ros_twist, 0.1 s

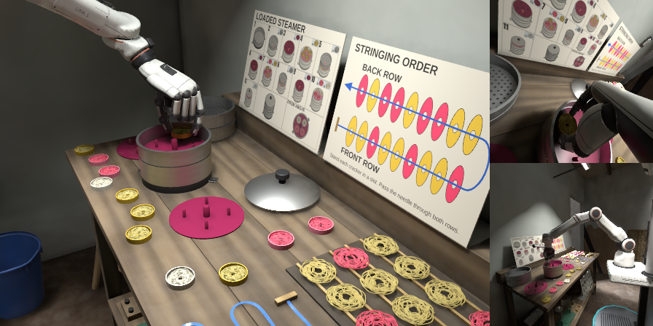R 746 107 122, 0 0 -100, 53 -85 0, 32, tips 21 30 177, 21 102 178, 9 64 89, -15 61 80, -31 59 72. Base. Camera 97 -898 613, 59 67 -45, 75 -66 -1

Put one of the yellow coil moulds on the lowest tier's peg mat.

twist: {linear: {x: 0.002, y: -0.005, z: -0.023}, angular: {x: 0.00, y: 0.00, z: 0.00}}
gripper: {position: 0.017}
thumb: {thumb_x: 0.000, thumb_y: 0.000, thumb_z: 0.000}
index: {index_x: 0.000, index_y: 0.000, index_z: 0.000}
middle: {middle_x: 0.000, middle_y: 0.000, middle_z: 0.000}
ring: {ring_x: 0.000, ring_y: 0.000, ring_z: 0.000}
little: {little_x: 0.000, little_y: 0.000, little_z: 0.000}
cmd_vel: {linear: {x: 0.000, y: 0.000}, angular: {z: 0.00}}
